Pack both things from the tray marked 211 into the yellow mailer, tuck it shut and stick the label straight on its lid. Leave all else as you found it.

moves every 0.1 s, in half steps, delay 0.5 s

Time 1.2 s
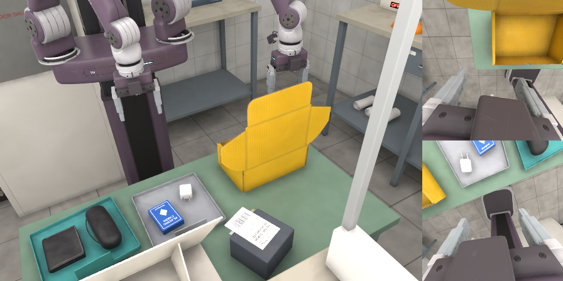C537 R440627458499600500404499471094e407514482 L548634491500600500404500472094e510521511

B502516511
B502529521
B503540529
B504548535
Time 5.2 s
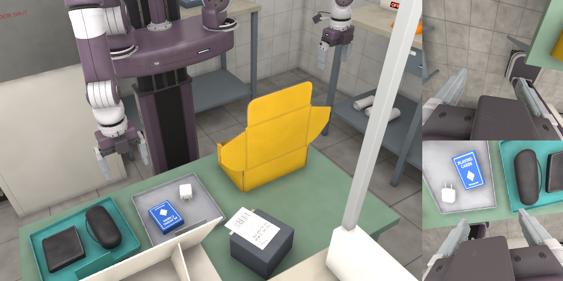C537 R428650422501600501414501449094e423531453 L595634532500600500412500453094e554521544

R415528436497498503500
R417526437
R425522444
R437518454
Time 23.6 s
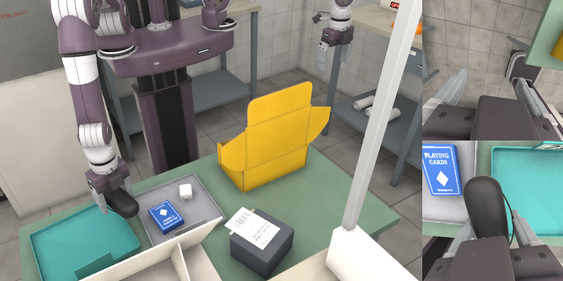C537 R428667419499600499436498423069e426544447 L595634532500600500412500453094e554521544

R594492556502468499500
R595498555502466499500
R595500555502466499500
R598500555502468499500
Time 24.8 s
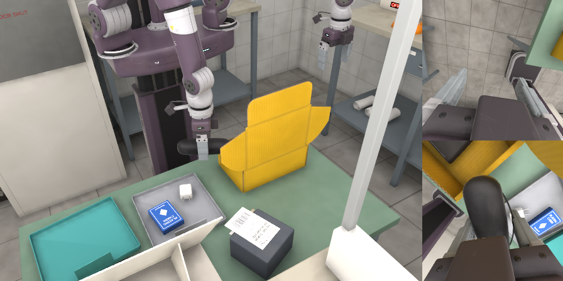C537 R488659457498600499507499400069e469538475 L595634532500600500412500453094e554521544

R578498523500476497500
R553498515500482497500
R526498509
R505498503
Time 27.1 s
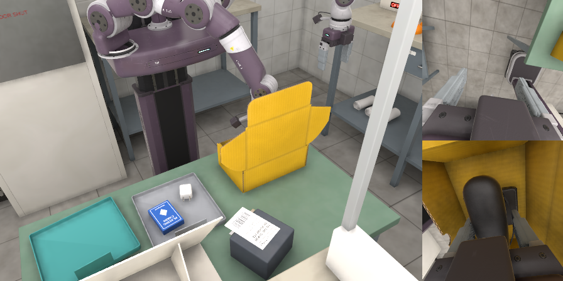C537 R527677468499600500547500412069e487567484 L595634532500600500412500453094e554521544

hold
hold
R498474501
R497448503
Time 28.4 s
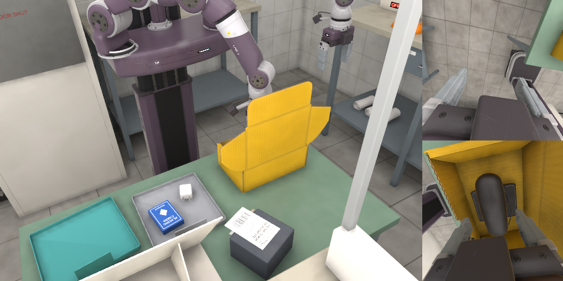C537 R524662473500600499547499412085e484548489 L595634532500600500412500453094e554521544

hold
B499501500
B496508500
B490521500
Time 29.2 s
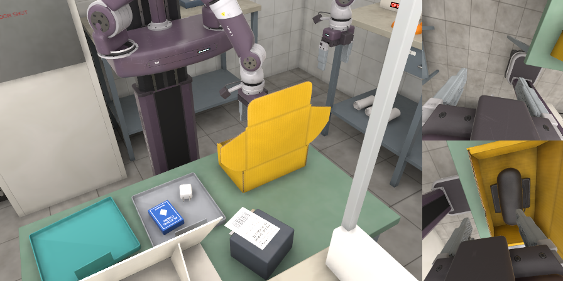C537 R521657480499600499547500412085e482543493 L595634532500600500412500453094e554521544

B483535499
B489523499
hold
hold
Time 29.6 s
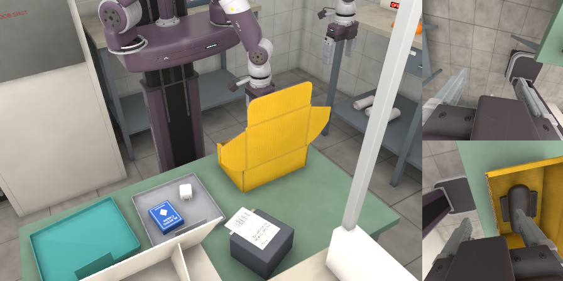C537 R531657495500600499547499412085e495543510 L606634546500600500412500453094e566521561

hold
hold
hold
hold
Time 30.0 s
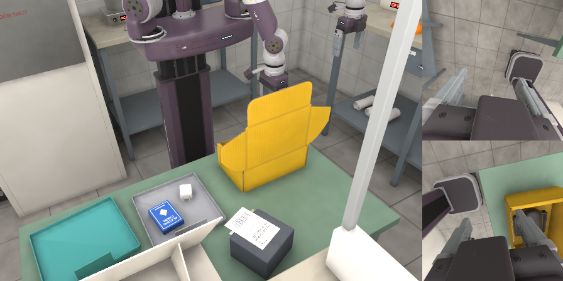C537 R540657507499600499547499412085e501543519 L615634559500600500412500453094e573520570

hold
hold
hold
hold
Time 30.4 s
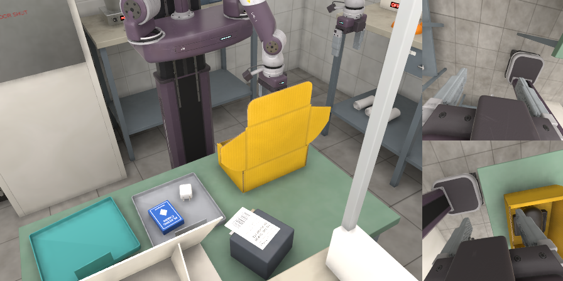C537 R539657506499600499547500412085e502543519 L614634557500600500412500453094e573521570

R488490486 L491496487500508500500
R474480470500500500494 L482494468500518500492
R457468447 L469490442500530500500
R445460431500500500492 L458488420500542500485
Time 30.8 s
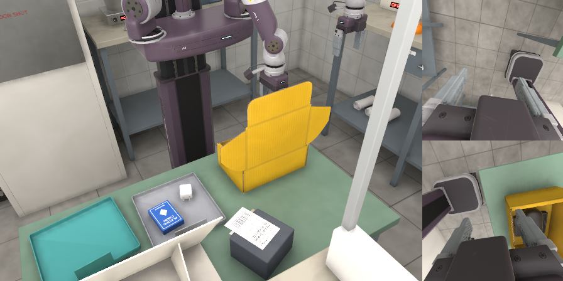C537 R540657506499600499547500412085e501543519 L615634558500600500412500453094e573521570

R440458422 L453486406499550498500
R439456420500500500496 L449486398497554500493
R439454420 L448486397498556501500
R439454420498500501496 L451484397498556501493
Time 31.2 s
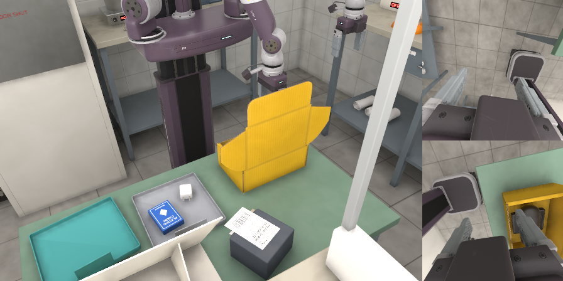C537 R536654502499600499547500412078e498539515 L612633552500600500408500462086e571520566

R438454422 L449484396498556501500
R439454420498500501496 L448486397497556500493
R441454419 L448486397497556500500
R439454420500500500496 L447484395496556501500
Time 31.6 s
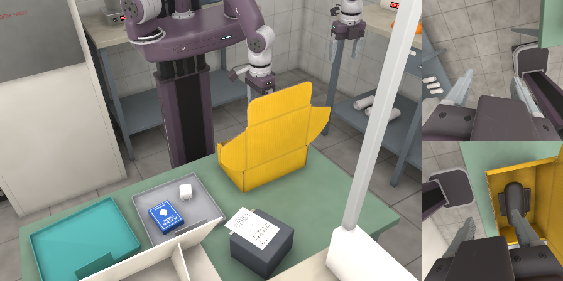C537 R524645484501600500547500412071e487531505 L602631531500600501400500500072e564519554

R438454419 L448484394488556505500
R444458417500500500500 L449486396482554510500
R461468412499500490500 L450488403479550510500
R478480413500498479500 L454488410481546509500
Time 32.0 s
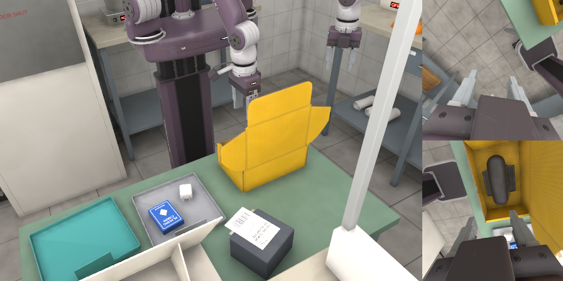C537 R513636469501600500547499412063e479526500 L593628511500600501407500537058e559520546

R490490424502498477500 L465488432485536507500
R496496443501500480500 L478490456488524505500
R499498472500500487500 L490496479493512504500
R500498494 L496498495
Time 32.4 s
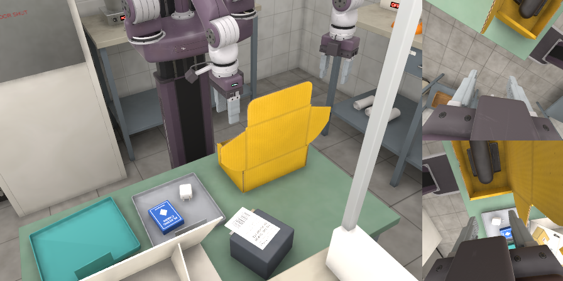C537 R500626448503600501547499412059e467525491 L580625485495600493434502575058e553525534

hold
hold
L500498503
R500498500
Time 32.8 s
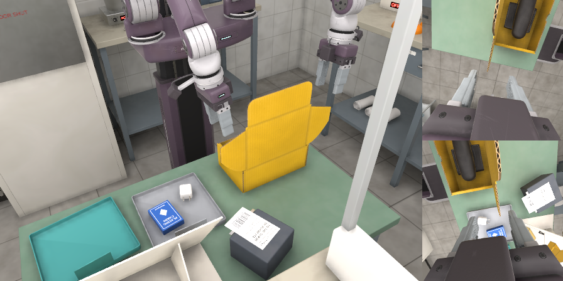C537 R498624433517599503547495412059e463529484 L574623472489599487452506588058e551528531

hold
L498496504
hold
L498498504
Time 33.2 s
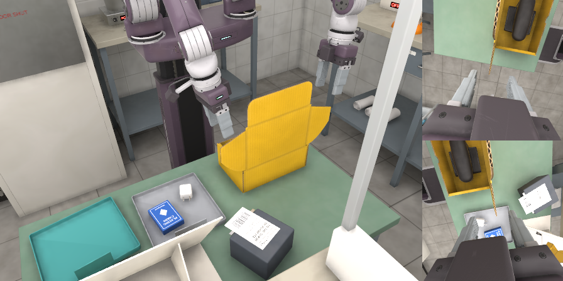C537 R498624433519598502547493412059e462529483 L574623471488598486454507588058e552528530

hold
hold
R501512502 L497512500
R504524505 L493528498
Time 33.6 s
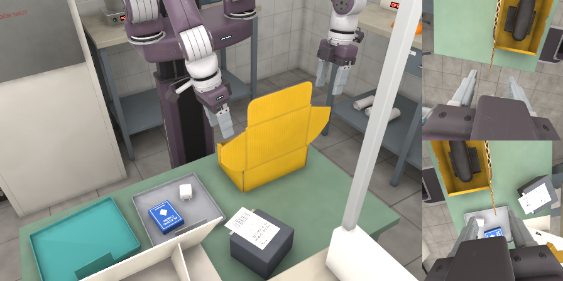C537 R498624432519598502547493412059e462529483 L574623471488598486453507588058e552528531

R507534505 L490538495502500499500
R508538503500500503500 L490542495
R508540503 L490546495
R507538505 L490544495500500497500
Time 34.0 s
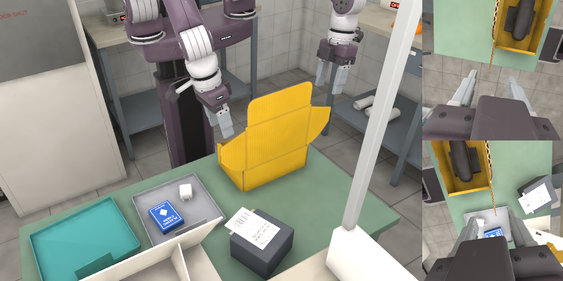C537 R498625432519598502547493412059e462530483 L573624472488598486453507588058e552529530

R507532505498502501500 L492536497
R504524505498502501460 L492526499500500500460
R503510503500500500460 L496512501500500500460
R500502503500500500460 L497502503500500500460
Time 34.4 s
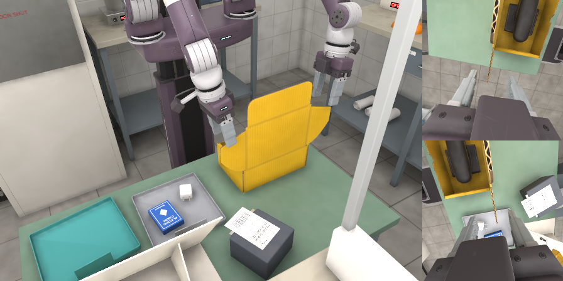C537 R500634433517598502547494412059e465535481 L572634470488598487454506588058e552534527

R498498501499500498477 L497498503500500500482
hold
R498496501500500500500
R498496504500504500500 L498500504499498498500
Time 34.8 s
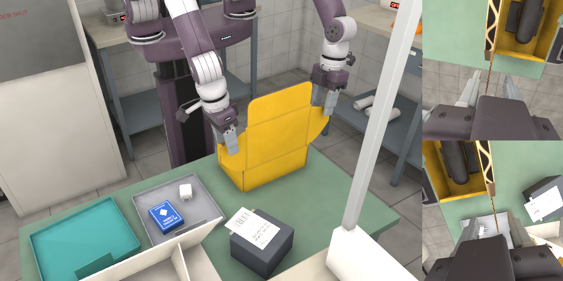C537 R501639433517599502547494412039e467538480 L570640469489599487454506588028e552538524

R496498511497518497500 L494500511497482500500
R493498519496534495500 L489500518494464500500
R491500526496546493500 L484502522493454501500
R491500529496552493500 L481502524491450502500
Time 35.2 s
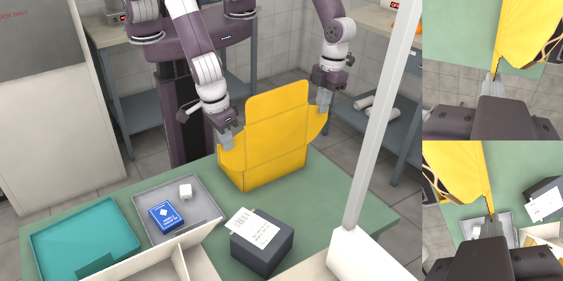C537 R501639433517599502547494412002e467539480 L570640469489599487454506588002e552538524

R494502529498552491500 L478504524491448502500
R496502530498552491500 L477504520493448504500
R498502531499552490500 L476504518493448504500
R499504530499552490500 L475506517491450505500
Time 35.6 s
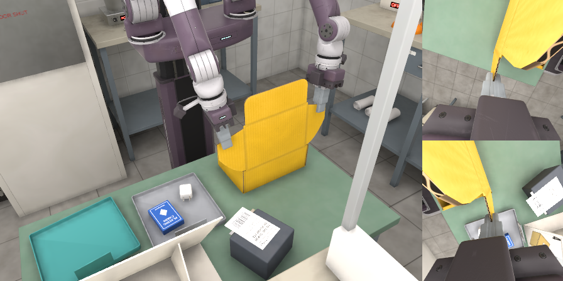C537 R500640436520598495525490404002e465534483 L568641472493598481434510575002e550534527

R504504529499550490500 L473506515490450506500
R506504529501550489500 L474506512490450506500
R506504529500550487500 L474506509491450508500
R508504528500550487500 L474506507489450509500
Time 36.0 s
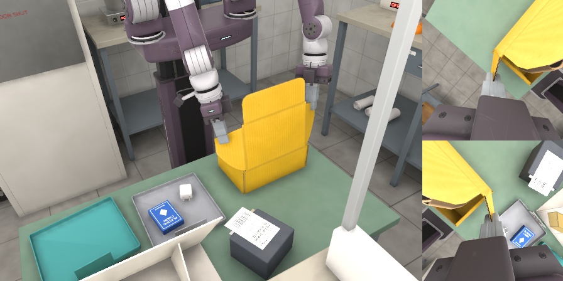C537 R499641443523596484484487402002e465530488 L564642476501596472410513542002e546529530

R511504525501550486500 L473506505489450509500
R512504524503550485500 L474506504489452509500
R513504521501548483500 L474506501488452510500
R514504519498546483500 L476506500487452509500
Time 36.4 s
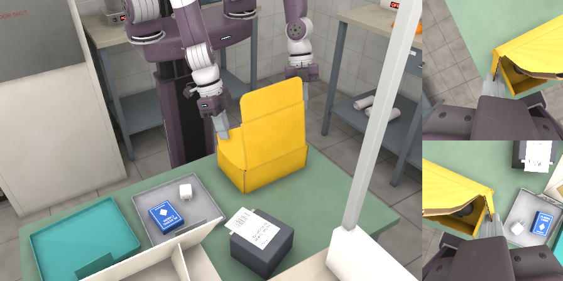C537 R500642448523594473446489417002e467529493 L558643479510594466401511502002e540528531

R509508519493534482500 L481512506481464503500
R500514521484520482500 L485518513476480497500
R488522526474510483500 L487526522471490491500
R484528524469504482500e477556544 L489534528467494483500e477564544
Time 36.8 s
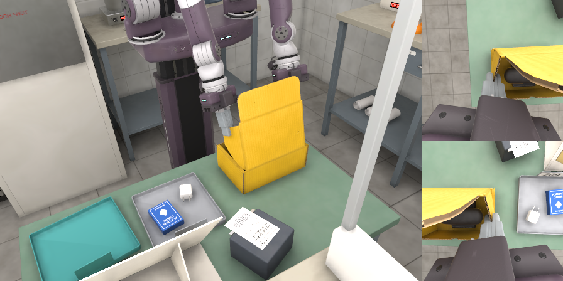C537 R503643453521591465420496440002e469529498 L553644479517591463405505468002e535529533

R484534522465502480500e498526510 L491540526465498480500e483556504
R490538516463502479500 L494542518463498482500
R493540514465502480500 L496542514464496483500
R491534513469502482500 L496538514468498485500
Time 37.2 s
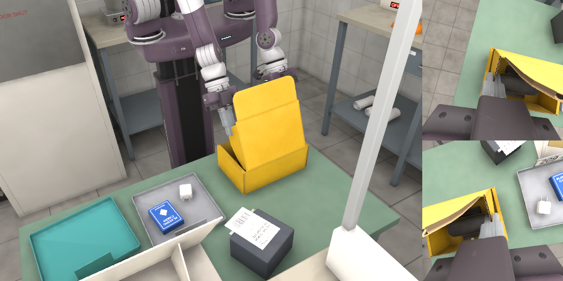C537 R504647457525582449409503460002e464540512 L549648481528582450415497447002e526541545

R492522512482500489500e531546487 L496526514481498490500e493548464
R495508507493500495500 Le497518479
hold
hold
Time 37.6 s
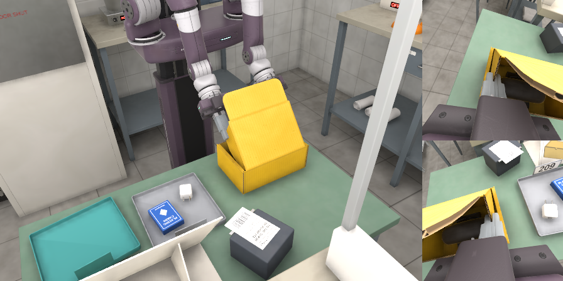C537 R502655461536560428409505458002e467554514 L547656485539559429415494448002e523554544

R499488496509498508500 L506492500514502504500
R499476490519496516500 L510480496525504507500
R501472486521494519500 L513478494529506506500
R501474486517492517524 L513478494528508505524
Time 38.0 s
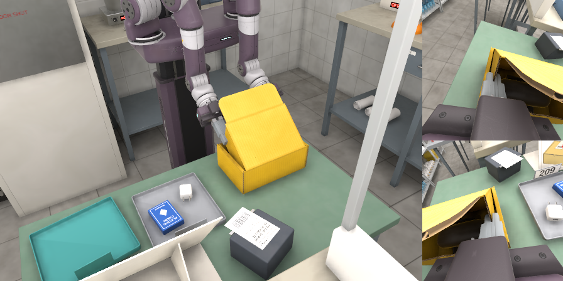C537 R501658462540551424410507458002e471560512 L546658486541550424414493449002e521561540

R499484490509496511500e503466482 L510488496517504504500e514466488
L505494496
R500498500500500500500
R497496505 L497496505
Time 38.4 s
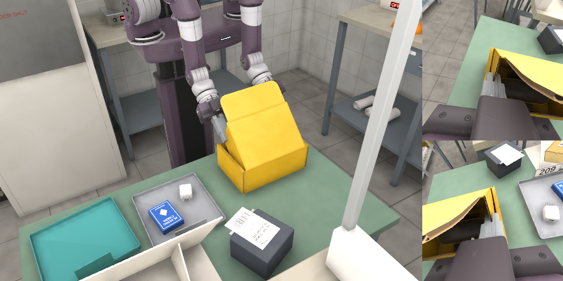C537 R501654461536564432411502455002e469550511 L547655485537562431412498452002e524551541

R493484514 L489478520
R486476523 L488466535500504500487
R475470527496492498500 L511472541499522498500
R464470523492484497500 L537486540497542500474
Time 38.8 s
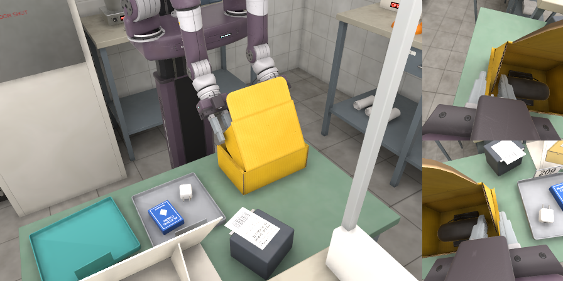C537 R501653459534568436412500453026e469546508 L549654484534568435412500453026e526547539

R453476509488472495500 L548496528498556501500
R448482498483460493503 L552500511501562502500
R454478495483456493500 L542498485511562501500
R466466495485456497504 L533496461521560500500
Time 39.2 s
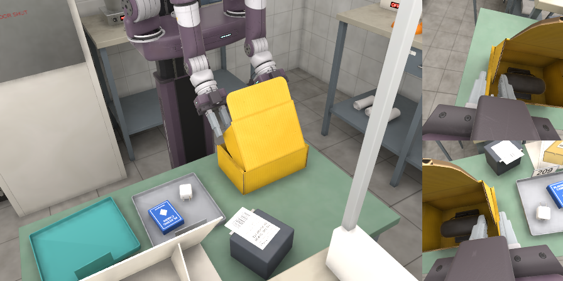C537 R498648463536567436413500451026e466542511 L548648490530568433408500460013e528542545

R485452495483454504500 L528492444524558500500
R500440494482454510506 L527488437524558500500
R510434494485456513500 L526488438523560499500
R513432494485456513505 L521488439523560499500
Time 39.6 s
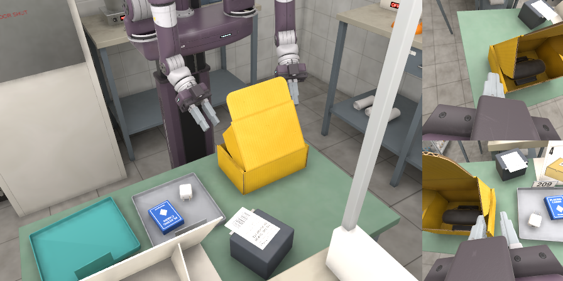C537 R488643464556559442429498430029e451541506 L558648491496569428400498504000e548541549

R513430494482454513500 L510492441523558499500
R513430494482454513506 L495496446521554500500
R516438500485454513500 L463502442516536500500
R522450504485454513500 L431510433509520498500
